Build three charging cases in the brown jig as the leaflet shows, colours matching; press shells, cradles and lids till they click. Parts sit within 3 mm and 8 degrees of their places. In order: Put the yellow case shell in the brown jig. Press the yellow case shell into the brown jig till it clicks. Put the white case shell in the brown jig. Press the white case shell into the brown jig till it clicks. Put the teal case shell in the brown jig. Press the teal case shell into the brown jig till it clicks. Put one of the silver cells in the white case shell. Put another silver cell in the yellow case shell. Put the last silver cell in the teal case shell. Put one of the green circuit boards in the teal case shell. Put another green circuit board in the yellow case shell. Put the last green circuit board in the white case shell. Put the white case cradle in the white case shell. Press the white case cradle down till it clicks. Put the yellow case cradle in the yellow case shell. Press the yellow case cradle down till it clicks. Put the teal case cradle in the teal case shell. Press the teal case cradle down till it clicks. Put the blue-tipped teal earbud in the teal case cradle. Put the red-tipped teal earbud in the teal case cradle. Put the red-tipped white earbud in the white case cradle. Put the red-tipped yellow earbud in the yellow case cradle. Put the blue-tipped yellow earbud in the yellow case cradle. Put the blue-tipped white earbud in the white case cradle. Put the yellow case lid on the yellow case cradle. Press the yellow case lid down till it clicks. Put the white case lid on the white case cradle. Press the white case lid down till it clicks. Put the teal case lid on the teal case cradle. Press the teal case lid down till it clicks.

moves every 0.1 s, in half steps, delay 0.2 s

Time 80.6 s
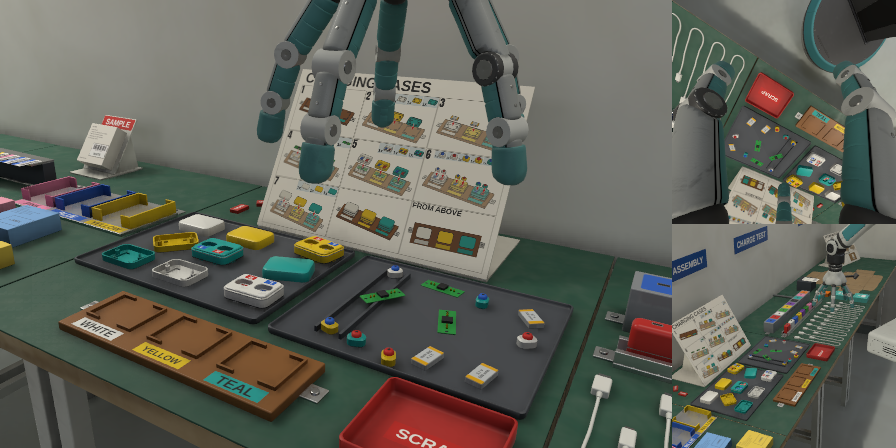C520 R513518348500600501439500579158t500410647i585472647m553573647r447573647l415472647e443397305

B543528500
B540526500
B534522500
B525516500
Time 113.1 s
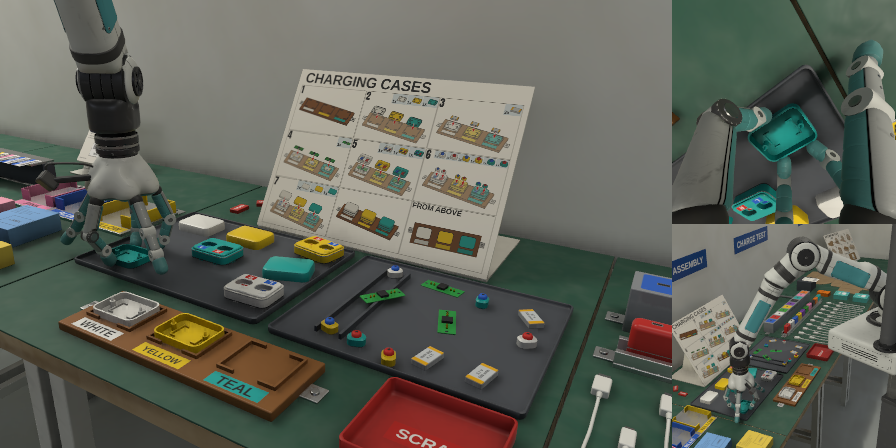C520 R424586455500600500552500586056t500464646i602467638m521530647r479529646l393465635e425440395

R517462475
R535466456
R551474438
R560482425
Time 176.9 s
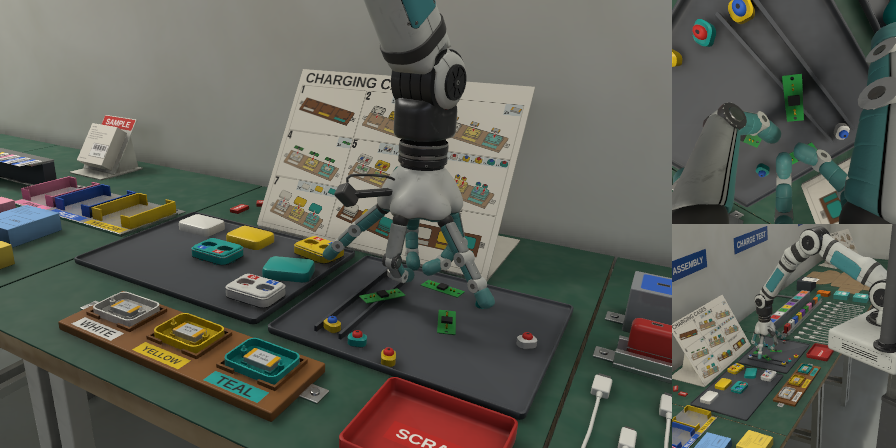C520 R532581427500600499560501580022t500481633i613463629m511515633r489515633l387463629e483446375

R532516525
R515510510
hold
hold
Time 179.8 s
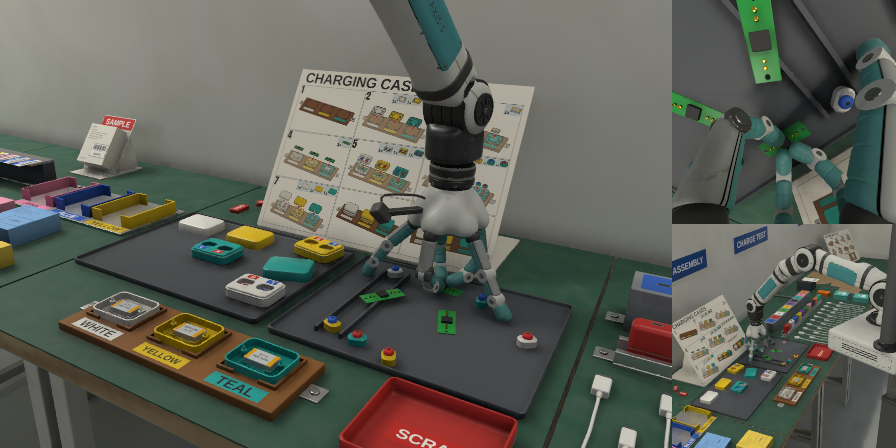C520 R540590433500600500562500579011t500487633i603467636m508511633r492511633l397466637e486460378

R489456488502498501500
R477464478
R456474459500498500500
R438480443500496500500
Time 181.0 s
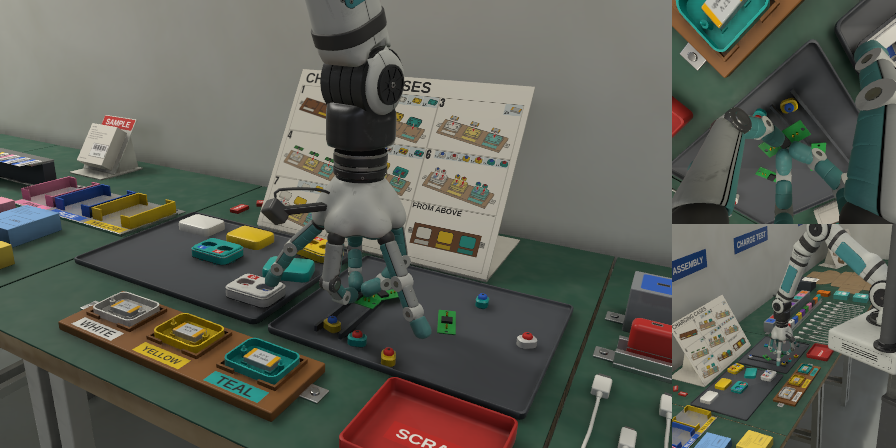C520 R504580401501600500555499583011t500487633i602467637m508511633r492511633l398466638e473425368

R421502429499494502500
R429506436
R448510453500498500500
R470510471502498501500
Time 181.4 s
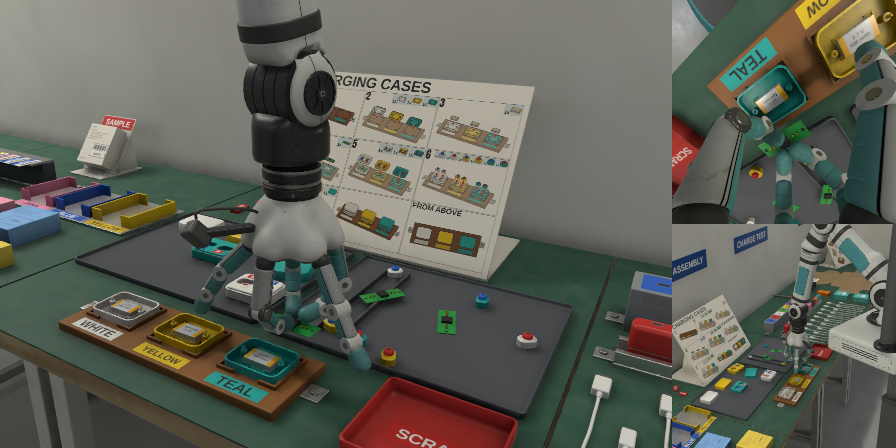C520 R487581386500600500552500585011t500487633i602467637m508511633r492511633l398466638e469420365

R486506485
hold
R500498497
hold
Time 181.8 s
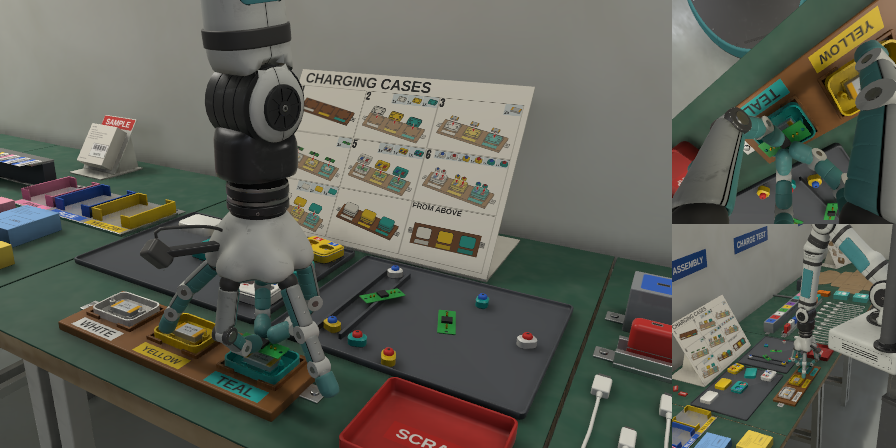C520 R483582382500600500551500586011t500487633i602467637m508511633r492511633l398466638e469420366

hold
R500504497
R500508497500498500500
R500510497
R500510497
R500508497
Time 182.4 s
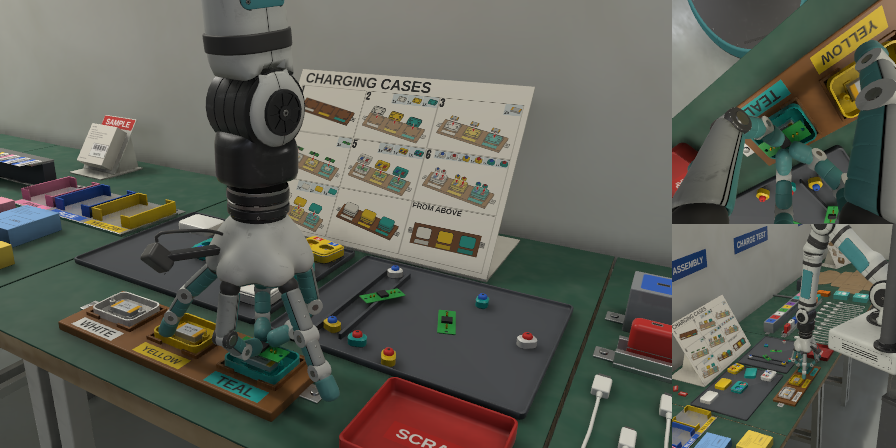C520 R483584382500600500550500586011t500487633i602467637m508511633r492511633l398466638e470422367

R500504497
hold
hold
hold
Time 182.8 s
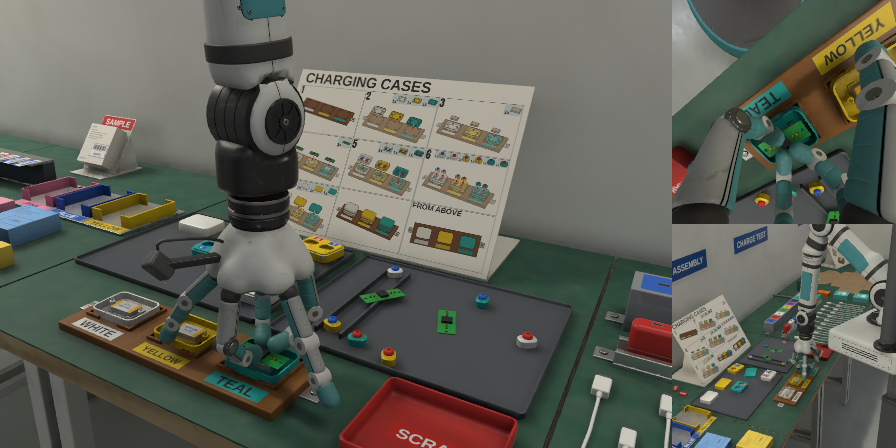C520 R483585382500600500550500586011t500487633i602467637m508511633r492511633l398466638e470423367

hold
Rt500501499m499499499r501500500l498499498
Rt500499500m500499500r500499500l499500500
Rm500501500r500501500
Rt500499500m501501500r499501500
Rt500499500m501502500r499502500
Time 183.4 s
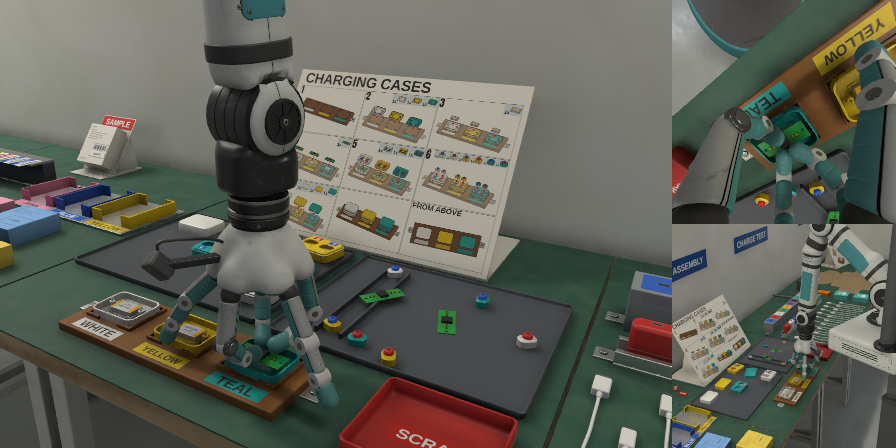C520 R483585382500600500550500586011t500486633i602467637m508511633r492511633l398467638e470423367

Rt500497500i504499497m502503500r498503500l496498497
Rt500497500i506498496l493498494
Ri506498496l493498494
Ri505498496l494498495
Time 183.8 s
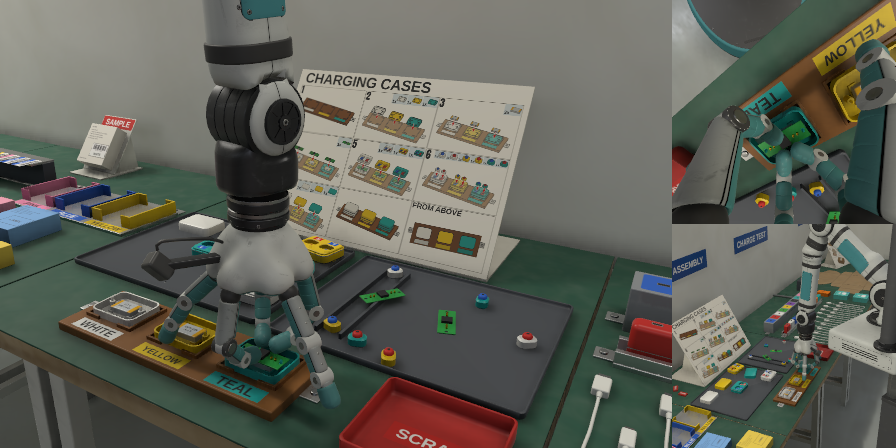C520 R483585382500600500550500586017t500483633i605466635m510514633r490513633l394465635e470423367

Ri504498496l496499496
Ri504499497
Ri503499498
hold
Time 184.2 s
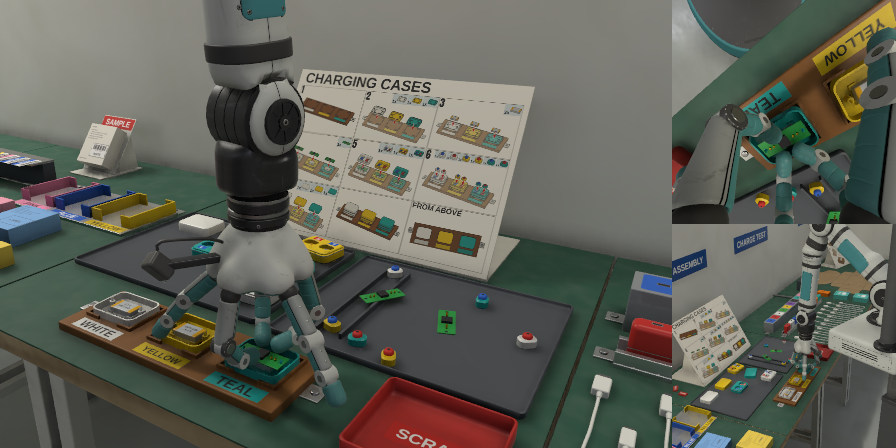C520 R483585382500600500550500586019t500483633i612464630m510514633r490514633l389464630e470423367

Rl499499499
hold
R500496497
R500488497
R506482502500504500500t500498500m501501500r499501500
R518482507500512500500
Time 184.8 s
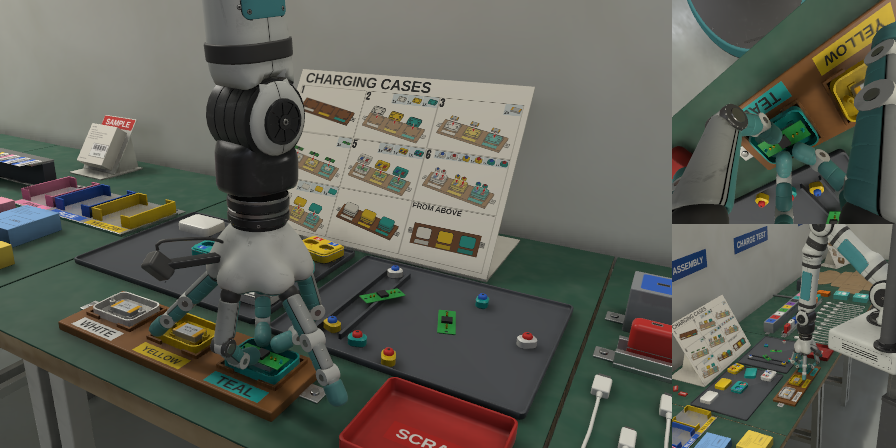C520 R483585382500600500550500586019t500483633i613463629m510514633r490514633l387463629e470422367

R537484516500524500500t500499500
R560486528500540500500
R579490537500552500500
R591494542500558500500
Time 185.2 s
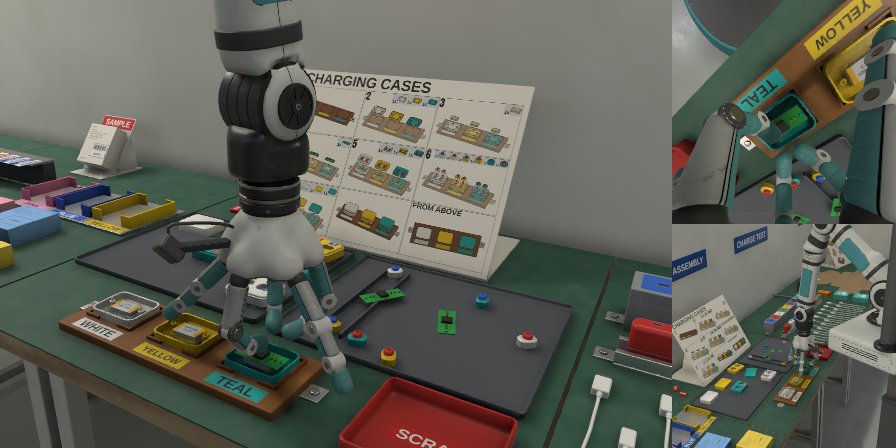C520 R489581385500600500562500579021t500481633i613463629m511515633r489515633l387463629e471421365

R594498544500560500500
R594498544500560497500
R594498544500562497500
R594500547501562498500
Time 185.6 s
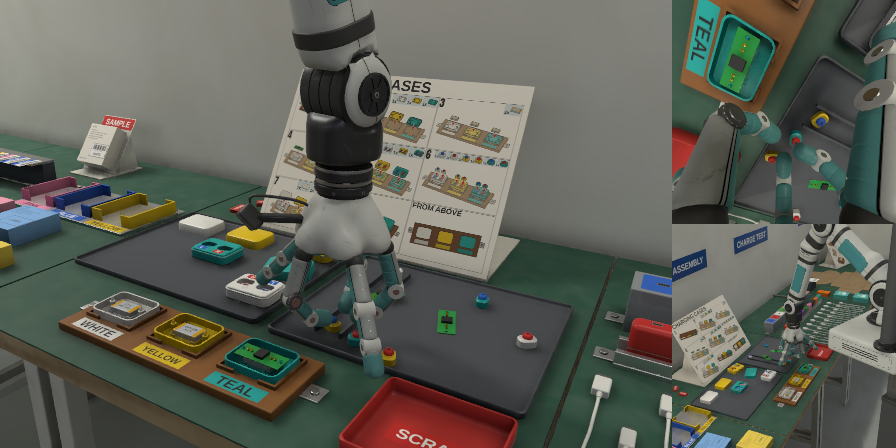C520 R509581395499600500589501545022t500481633i613463629m511515633r489515633l387463629e478427365

R591504545500560500500
R585508539500556500500
R567512532501544498500
R545516521501530498500
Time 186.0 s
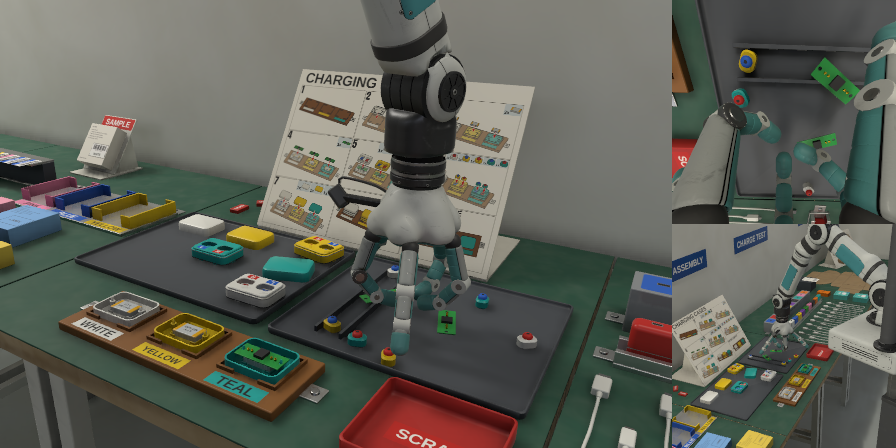C520 R529581405499600499600501501022t500481633i613463629m511515633r489515633l387463629e485437367

R523514510501516498500
R509506502501506498500
R501500498
hold
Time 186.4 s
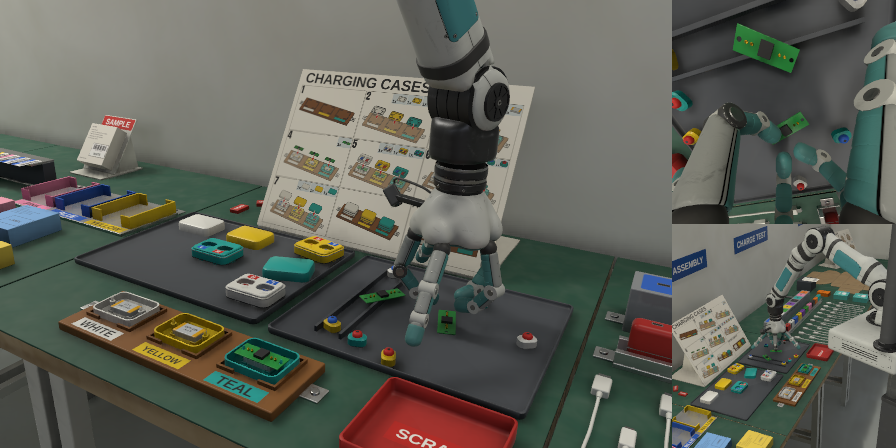C520 R537585409499600500598500481022t500481633i613463629m511515633r489515633l387463629e488443368

hold
R500506497
R500516497
R498520499
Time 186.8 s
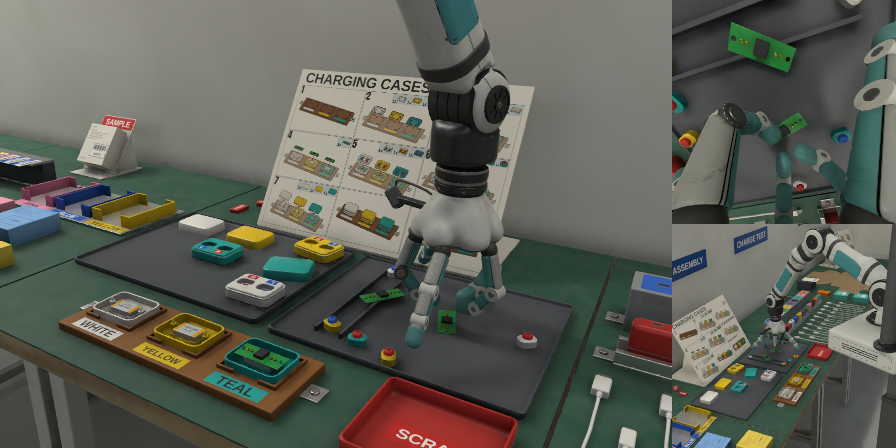C520 R538585409500600500598500481022t500481633i613463629m511515633r489515633l387463629e488444368

R498520499
R500514497
R501508498
hold
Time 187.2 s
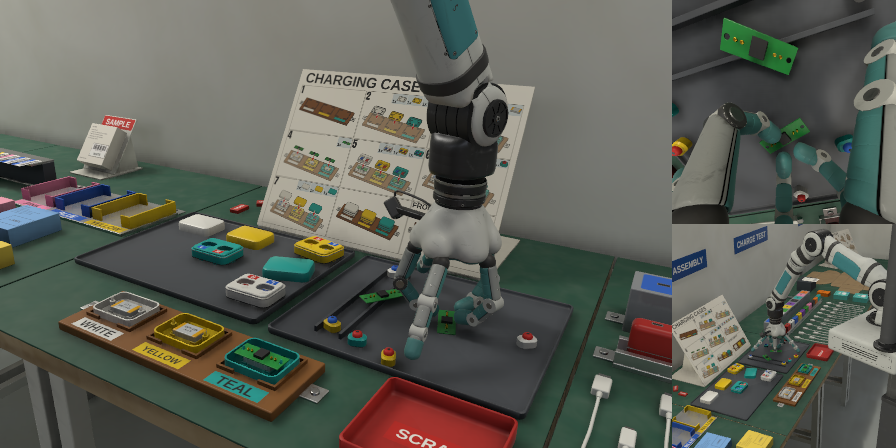C520 R537589409500600500598500481022t500481633i613463629m511515633r489515633l387463629e489447369

hold
Rt500502500m499498500r501498500
Rt500505500m497496500r503496500
Rt500505500m497496500r503496500
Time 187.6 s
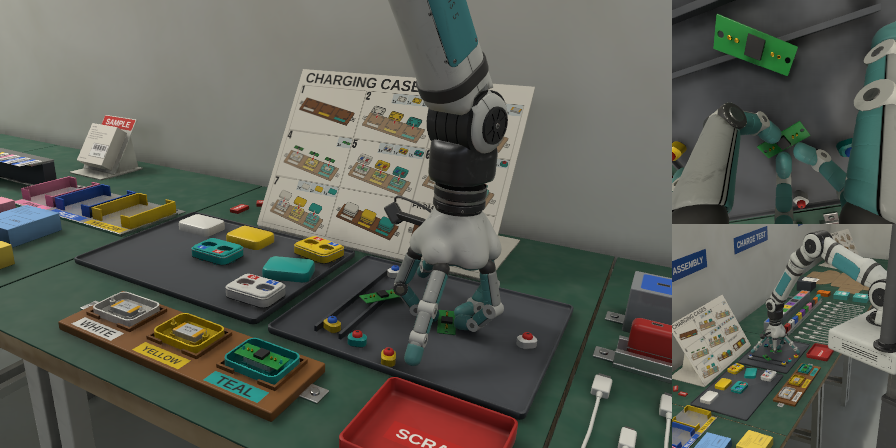C520 R538590410500600500598500481021t500482633i613463629m511515633r489515633l387463629e489447369

Rt500505500m497496500r503496500
Rt500505500m497496500r503496500
Rt500501499m500499499r501499499
Rt500502497i498501502m499498497r502498497l503501503
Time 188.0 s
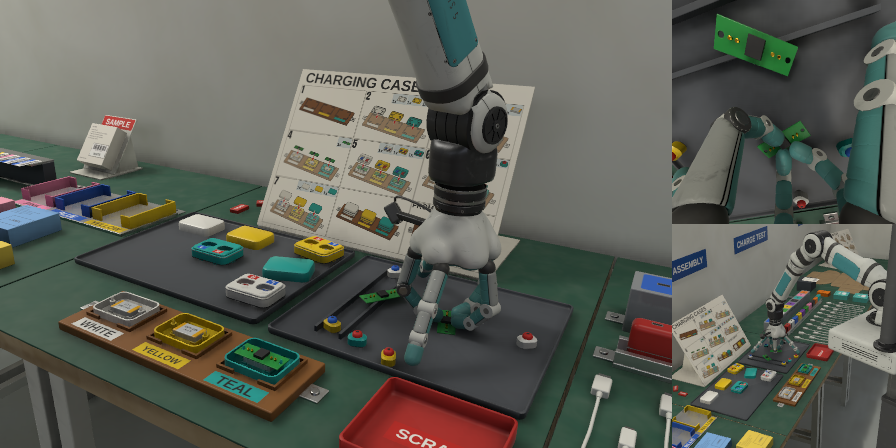C520 R538590410500600500598500481011t500487633i613463629m508511634r492511634l387463629e489447369

Ri496501503l504502504
Rt500502499i496501504m499499499l505502505
Ri496501504r501498499l506502505
Ri494502504l505502504
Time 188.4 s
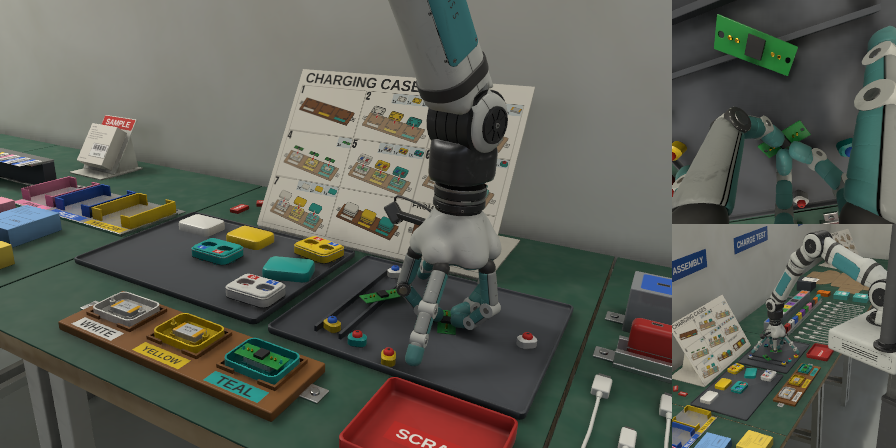C520 R538590410500600500598500481011t500486632i609464632m508511632r492511633l391464632e489447369

Rt500502499i497501502
Rl503501502
R500496497
R500480497
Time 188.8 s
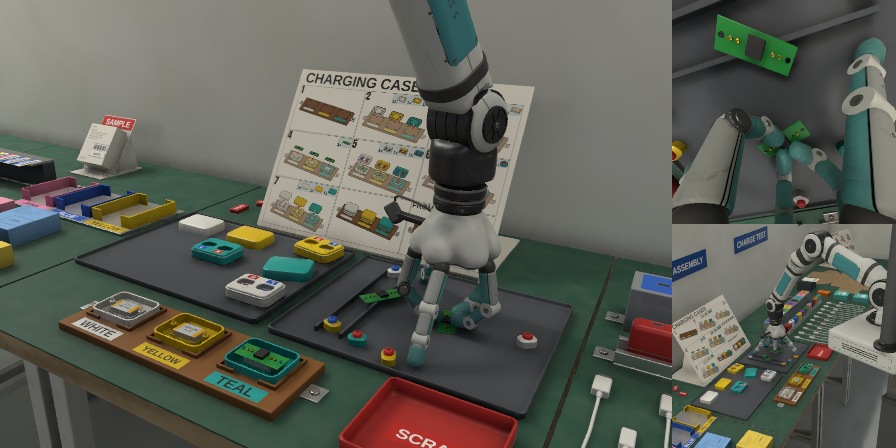C520 R538590410500600500598500481011t500487633i604466637m508511633r492511633l396466636e489447369

R497462497
R488458495500496500500l501500501
R472466492500488500500
R451474489500476500500
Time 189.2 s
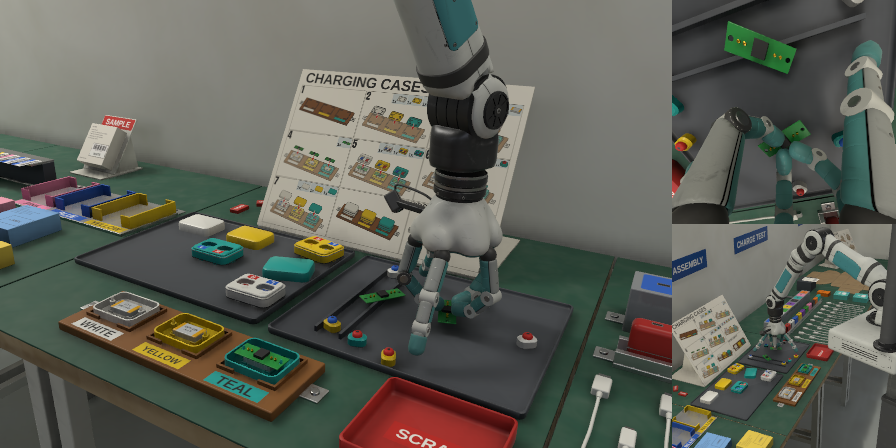C520 R537584409500600500598500482011t500487633i602467638m508511633r492511633l397467637e487442368

R428478485500468500500
R411486484500460500500
R405494481500456500500
R401498480499456502500
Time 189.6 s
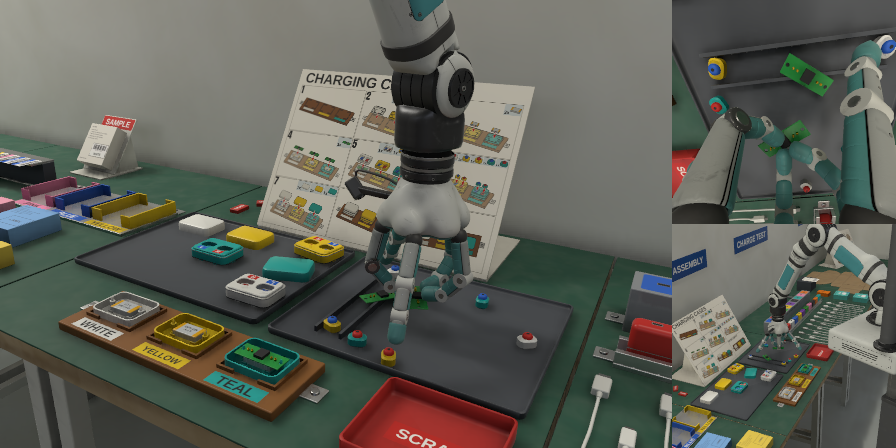C520 R522580407500600500600500505011t500487633i602467638m508511633r492511633l398467638e480433368

R401498480499456502500
R404498480502456501500
R404498480502456501500
R404498480500456500500
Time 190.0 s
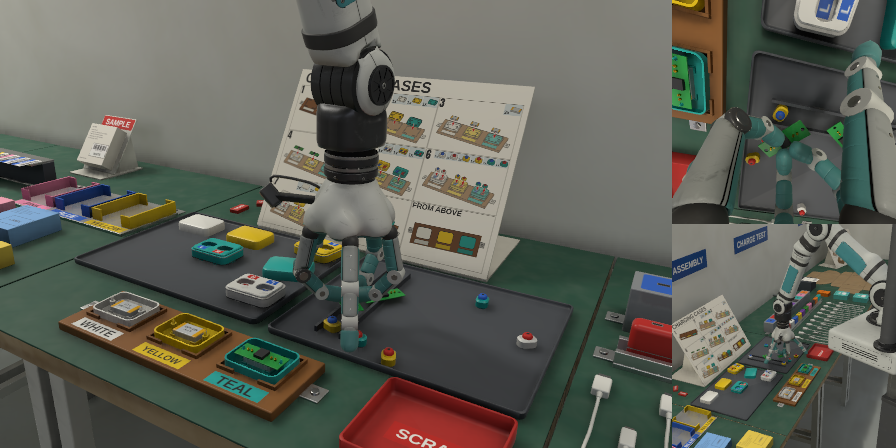C520 R501580403500600500593500538011t500487633i602467638m508511633r492511633l398467638e472426369

R402498481499456502500
R402498479499456502500
R404500480502456501500
R408504481502458501500
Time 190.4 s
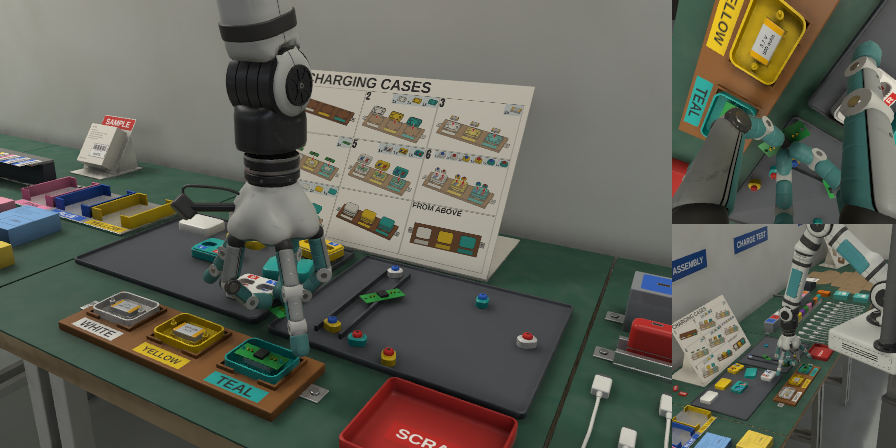C520 R480580399500600500575500566011t500487633i602467638m508511633r492511633l398467638e462421372

R419506483500464500500
R442508487499474502500
R465510491500484503500
R484506494502492501500
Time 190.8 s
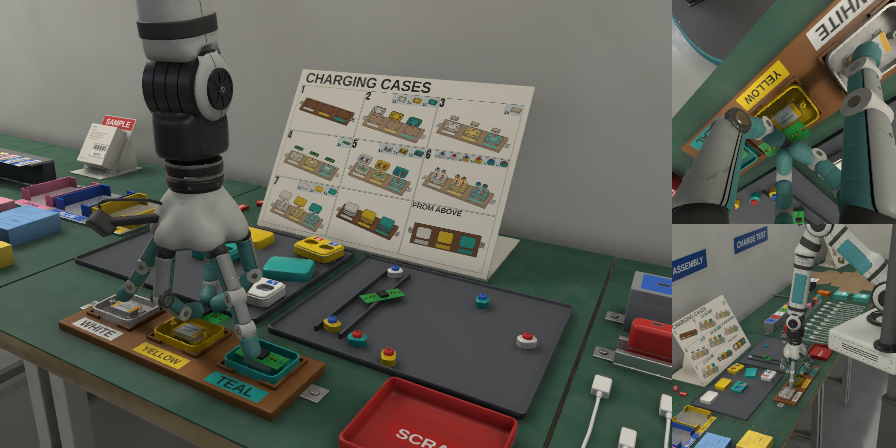C520 R463581396501600500554500584011t500487633i602467638m508511633r492511633l398467638e453420375

hold
hold
hold
R500504500
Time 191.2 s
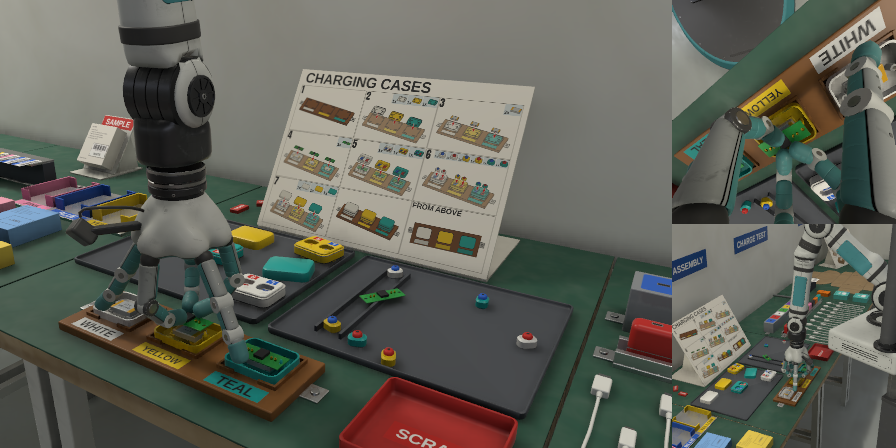C520 R460582396500600500551500586011t500487633i602467638m508511633r492511633l398467638e452420376

R500508500500498500500
R501510498
R500510497
R498508496
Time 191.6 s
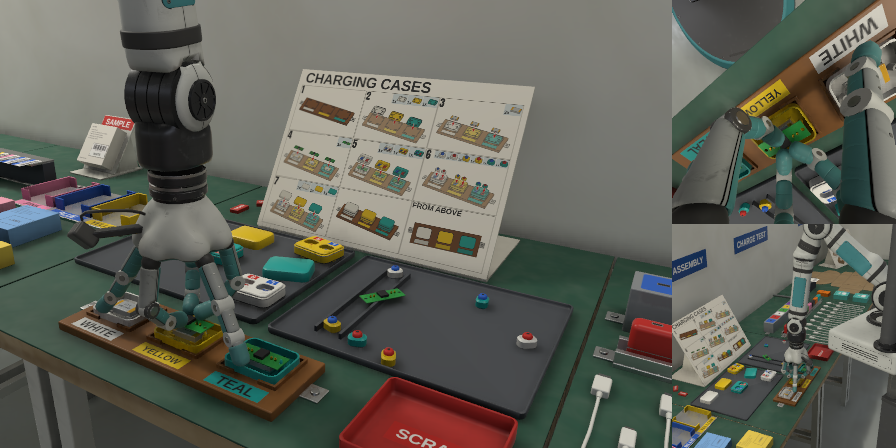C520 R461584396500600500551500586011t500487633i602467638m508511633r492511633l398467638e453422377

R500504497
hold
hold
Ri504499497r500499499
